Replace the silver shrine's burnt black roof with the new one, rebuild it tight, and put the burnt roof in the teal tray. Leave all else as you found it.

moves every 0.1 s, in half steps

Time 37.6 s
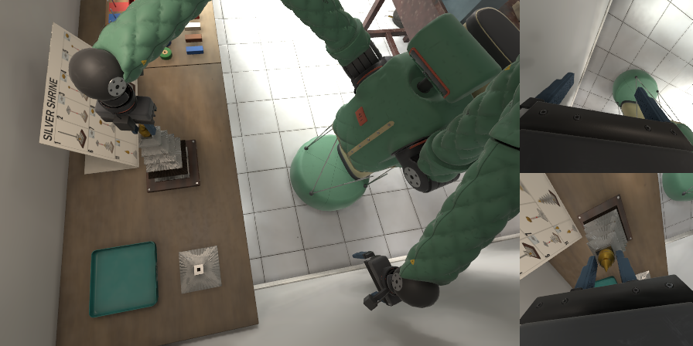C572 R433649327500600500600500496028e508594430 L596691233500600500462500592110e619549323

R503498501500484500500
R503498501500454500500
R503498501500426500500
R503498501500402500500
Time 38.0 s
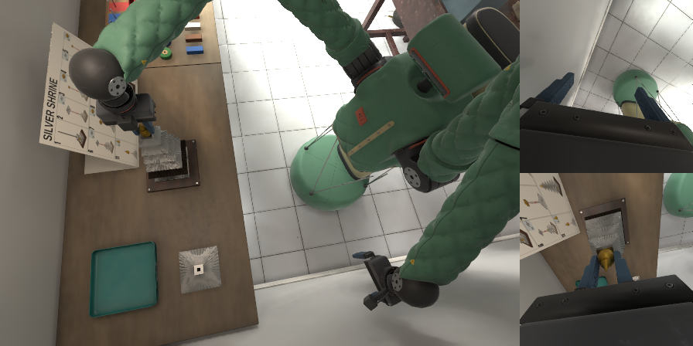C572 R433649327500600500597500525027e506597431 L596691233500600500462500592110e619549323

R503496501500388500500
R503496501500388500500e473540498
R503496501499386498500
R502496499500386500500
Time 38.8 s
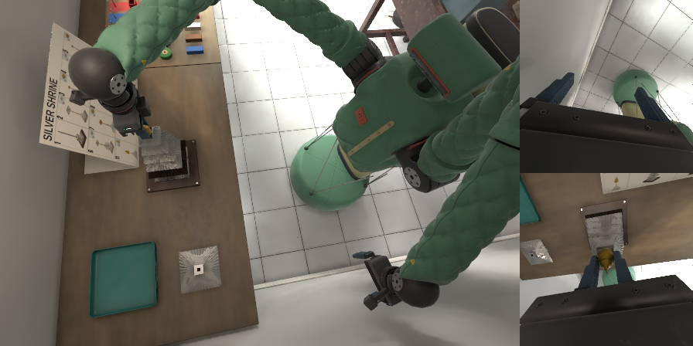C572 R433649328500600500466500594027e497610435 L596691233500600500462500592110e619549323

R502496499498388501500
R502496499498386501500
R502496499500386500500e482532490
R502496499500386500500
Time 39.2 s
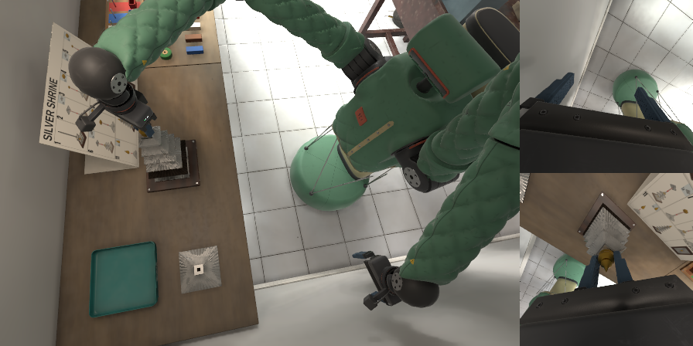C572 R433649328500600500408500539027e494615436 L596691233500600500462500592110e619549323

R502496499500386500500
R502496499500386500500e485530488
R502496499500388500500
R503496498500388500500
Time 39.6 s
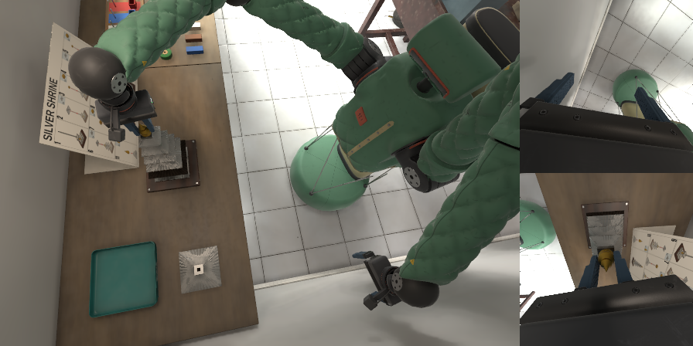C572 R433649328500600500410500457027e492620436 L596691233500600500462500592110e619549323

R503496498500388500500e487528487
R503496498500388500500
R503496498500388500500
R504496500500386500500e489524486
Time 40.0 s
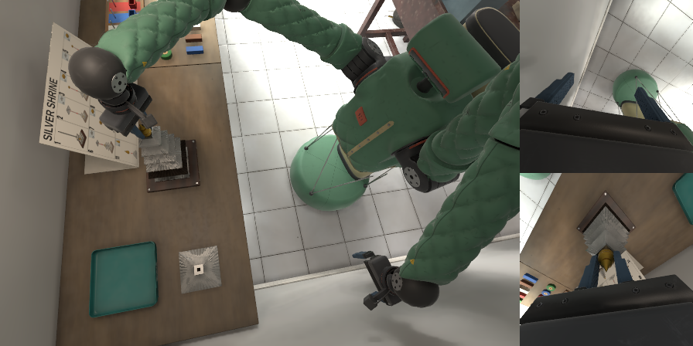C572 R432649328500600500471500404027e490625436 L596691233500600500462500592110e619549323

R504496500502384499500
R504496500502386499500
R504496500500400500500
R503496501500422500510e493514485
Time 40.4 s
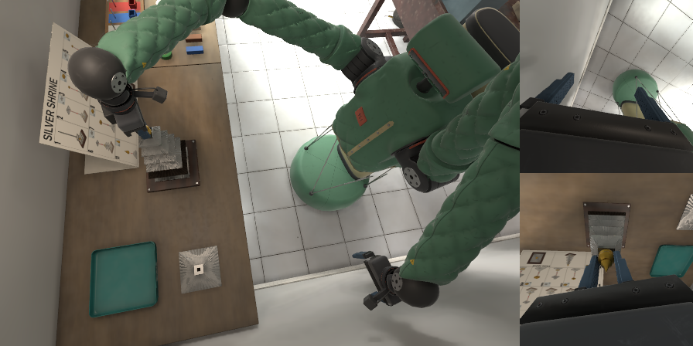C572 R432649328500600500549500413027e488629436 L596691233500600500462500592110e619549323

R503496501500452500500
R503496501500480500500
hold
hold
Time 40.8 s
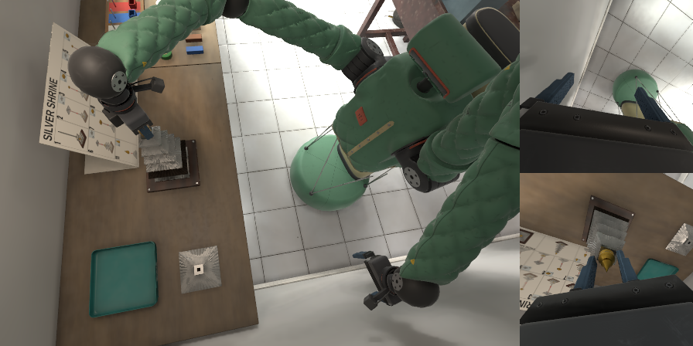C572 R432649328500600500567500426037e488629436 L596691233500600500462500592110e619549323

hold
hold
R504498500500528500500
R504496500500558500500e503492489
R502496499500584500500e515464490
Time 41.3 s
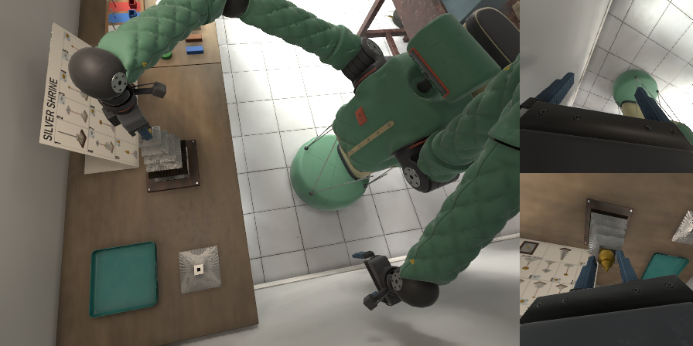C572 R433649328500600500556500417037e489628436 L596691233500600500462500592110e619549323

R502496499500600500500
R504494500500610500500e510476489
R503498501500612500500
R502496499500612500500
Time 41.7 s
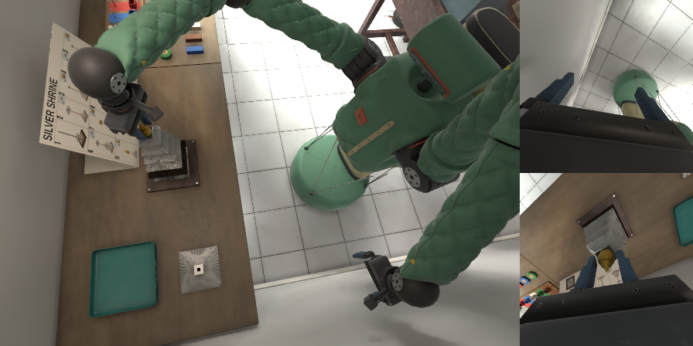C572 R433649328500600500475500403037e492621436 L596691233500600500462500592110e619549323

R502496499500614500500e509484487
R504496500500612500500
R503496501500614500500
R503496501498612501500e507484489
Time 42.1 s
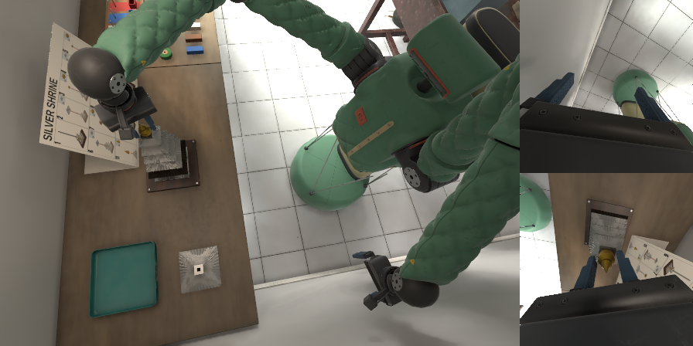C572 R433649328501600500411501453037e494616436 L596691233500600500462500592110e619549323

R503496501501614502500
R503496501500612500500
R503496498500614500500e511480484
R503498501500612500500
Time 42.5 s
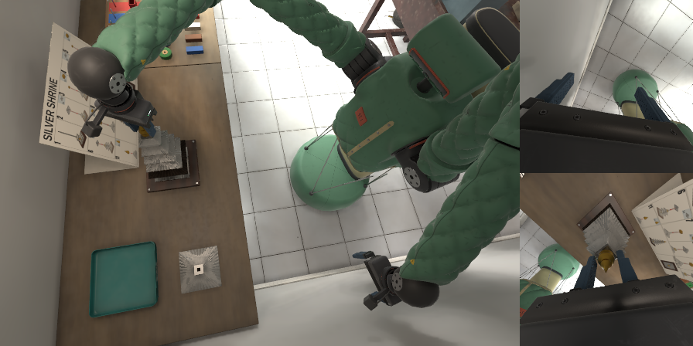C572 R433649328501600500407501536037e497610435 L596691233500600500462500592110e619549323

R503494501501610502500
R503498501500606500500
R503496498500600500500
R502498499500604500500
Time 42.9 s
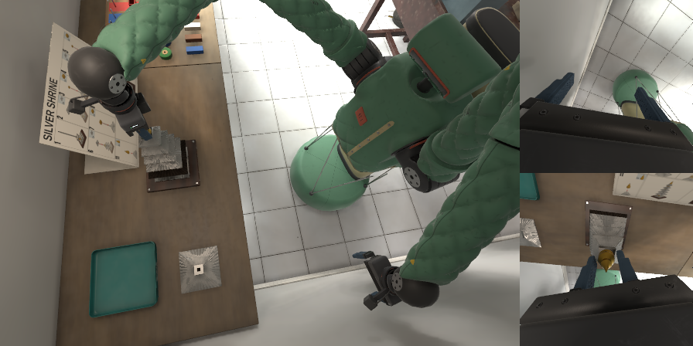C572 R433649328501600500459500591037e500605434 L596691233500600500462500592110e619549323

R503496501501608502500
R503494501501612502500
R504496500500614500500
R503496501500612500500e515478474
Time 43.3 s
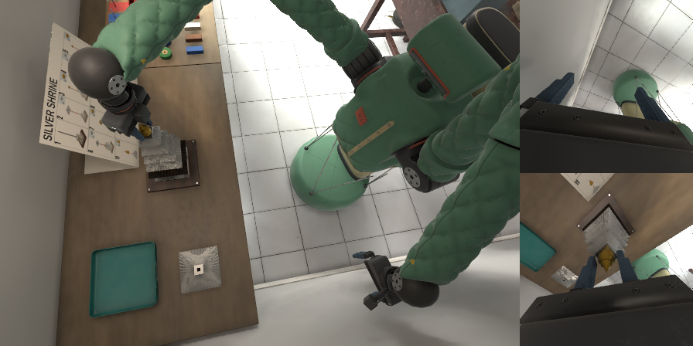C572 R433649328500600500538500592037e503600433 L596691233500600500462500592110e619549323

R502498499500614500500
R502496499500614500500
R503496501500612500500
R503496501501600502500e504496481
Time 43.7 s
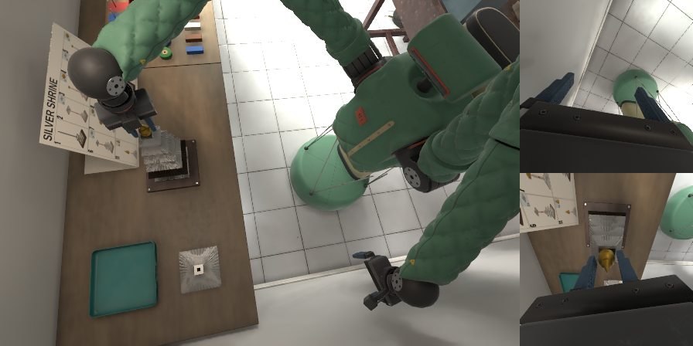C572 R433649327501600500594500534037e508594430 L596691233500600500462500592110e619549323

R503496501501580502463e489516490
R501498502500548500500
R501498502
R503496501500484500500
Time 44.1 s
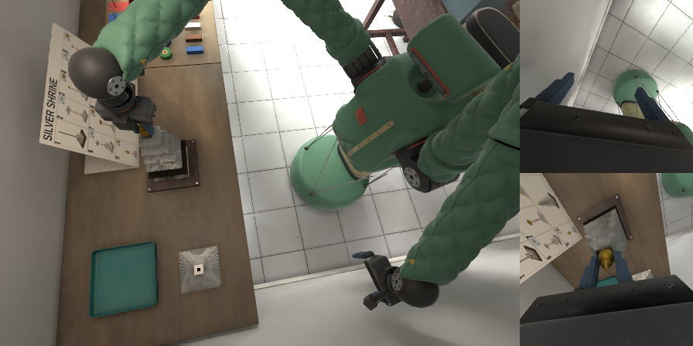C572 R433649328500600500600500495027e508594430 L596691233500600500462500592110e619549323

R503496501500454500500
R503496501500424500500
R503496501500402500500
R503496501500392500500
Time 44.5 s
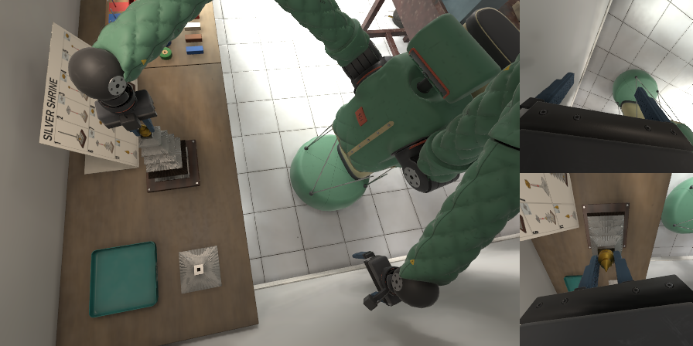C572 R433649328500600500589500545027e505599432 L596691233500600500462500592110e619549323

R502496499500388500500
R502496499500388500500e475538497
R502496499500388500500
R502496499500386500500
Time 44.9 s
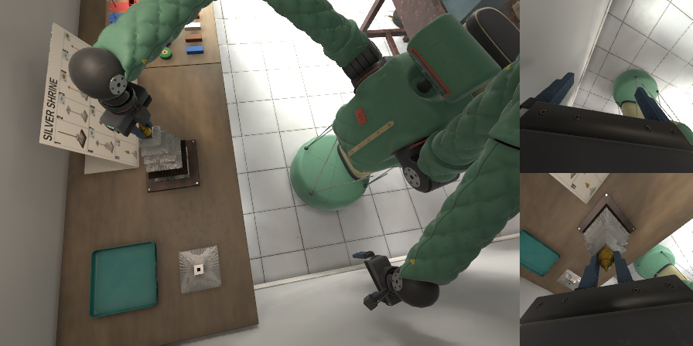C572 R433649328500600500527500596027e500605434 L596691233500600500462500592110e619549323

R502496499500388500500
R502496499500388500500e480534491
R502496499500390500500
R502496499500388500500
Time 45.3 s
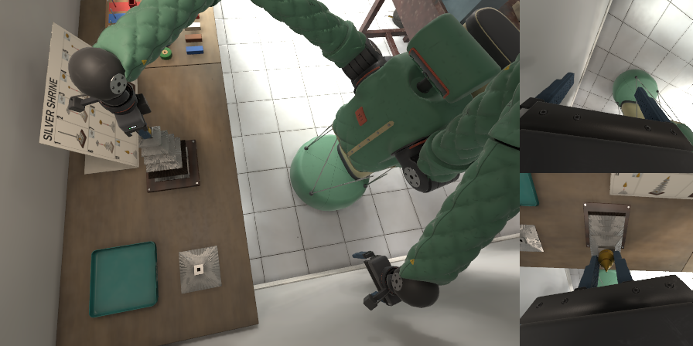C572 R433649328500600500448500585027e497611436 L596691233500600500462500592110e619549323

R502496499500386500500e482534490
R502496499500388500500
R502496499499386498500
R502496499499388498500e484530489
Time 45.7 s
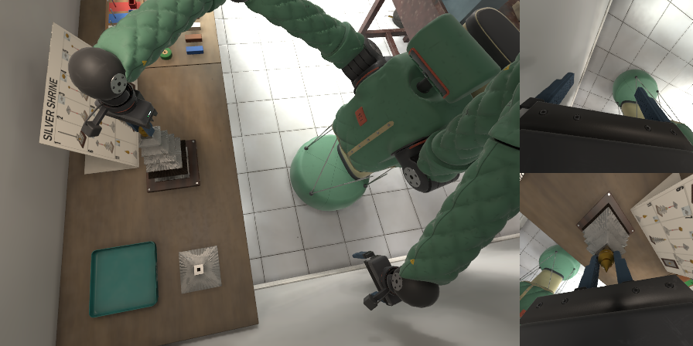C572 R433649328500600500402500519027e494617436 L596691233500600500462500592110e619549323

R502496499500386500500
R502496499500384500500
R502496499500388500500e487528487
R502496499500386500500
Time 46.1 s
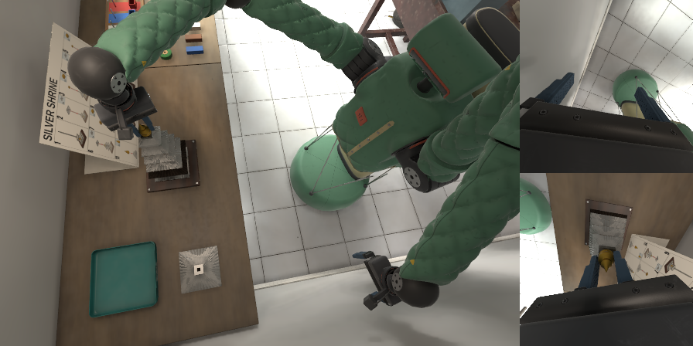C572 R433649328500600500421500439027e491622436 L596691233500600500462500592110e619549323

R502496499500386500500
R502496499500386500500e489526486
R502496499500388500500
R502496499500388500500
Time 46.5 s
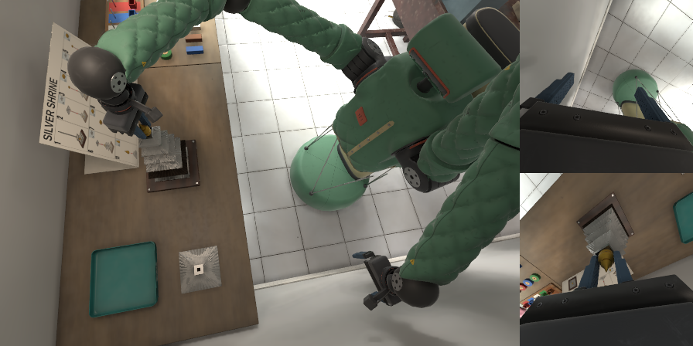C572 R433649328500600500492500400027e489626436 L596691233500600500462500592110e619549323

R503496501500388500500e490522485
R503496501500398500500
R503496501500420500510
R503496501500450500500
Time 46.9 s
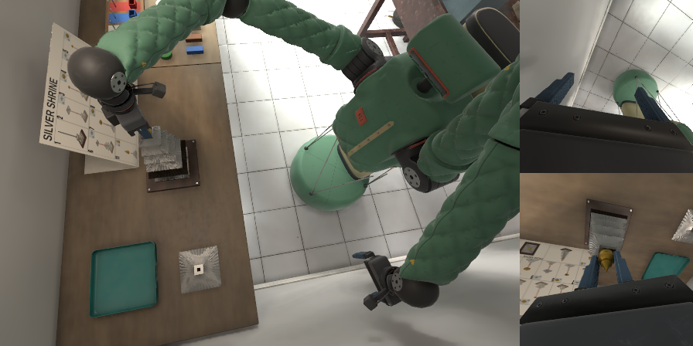C572 R433649328500600500560500420027e488629436 L596691233500600500462500592110e619549323

R503496501500478500500
hold
hold
hold
hold
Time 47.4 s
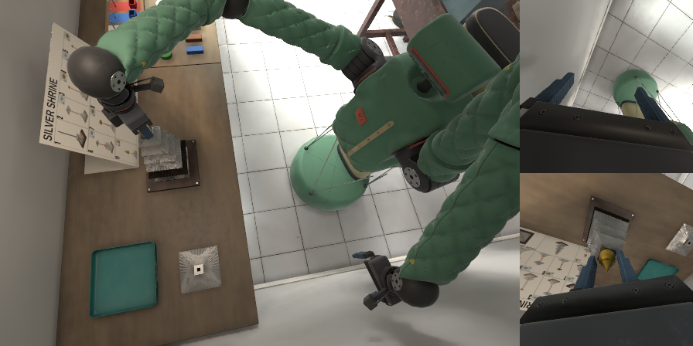C572 R432649328500600500567500426037e488630436 L596691233500600500462500592110e619549323

R503496498500528500500
R503496498500558500500e505486490
R503496498500584500500e516460492
R503496501500602500500
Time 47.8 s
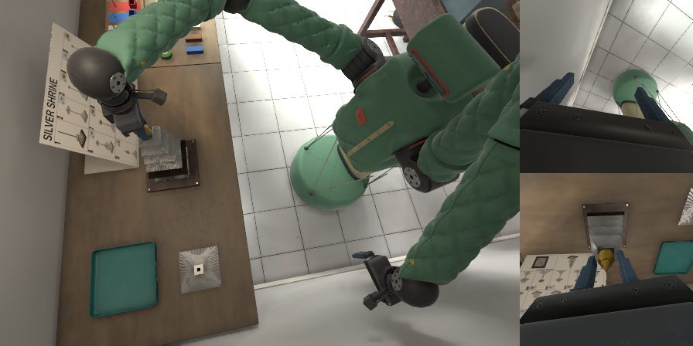C572 R433649328501600500526500403037e490625436 L596691233500600500462500592110e619549323

R503494501501612502500e511476491
R502498499500612500500
R502498499498612501500
R503498501498614501500e508484490
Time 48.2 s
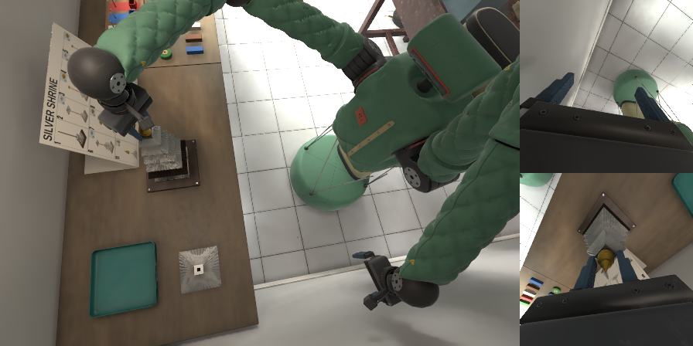C572 R432649328500600500446500416037e492620436 L596691233500600500462500592110e619549323

R503494501500612500500
R504494500500612500500
R503496498500612500500e508484486
R503498501500612500500
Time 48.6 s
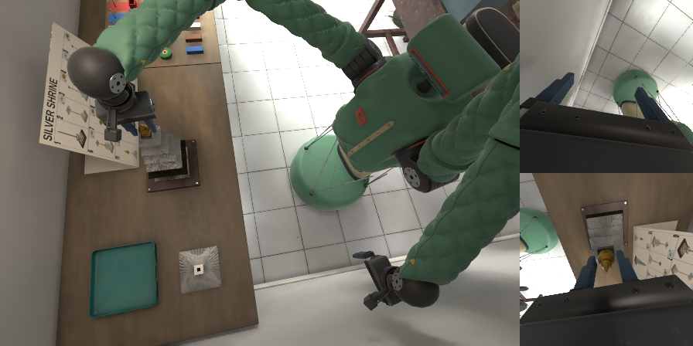C572 R433649327501600500401501484037e495614436 L596691233500600500462500592110e619549323

R503496501500614500500
R503496501500612500500e509482485
R503496501500612500500
R502494499501610502500
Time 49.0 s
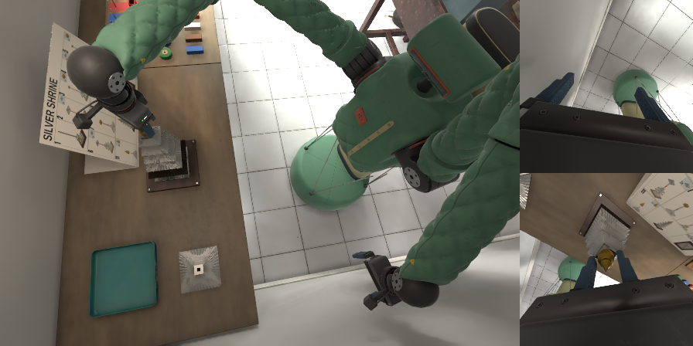C572 R433649328501600500422501563037e498609435 L596691233500600500462500592110e619549323

R502498499501606502500
R503496498500600500500
R503498501498602501500
R503498501500610500500
